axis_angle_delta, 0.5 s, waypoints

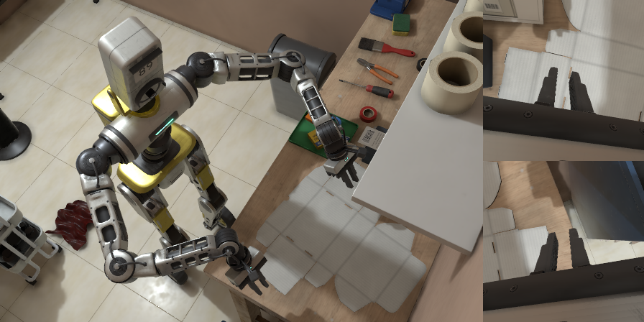R 586 -143 122, 51 -1 -86, -2 -100 0, 18. L 593 304 122, 51 -1 -86, -1 -100 0, 19. Base. Camera 911 -414 1560, -39 33 -86, 75 65 -9

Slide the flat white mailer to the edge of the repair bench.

right position: 5.8 4.3 -4.7; rotation: 0.01 -0.97 -0.25 2.1; gripper: 0.0
left position: 6.2 5.9 -4.7; rotation: -0.14 -0.96 -0.25 2.3; gripper: 0.0
base: 0.0 0.0 0.0
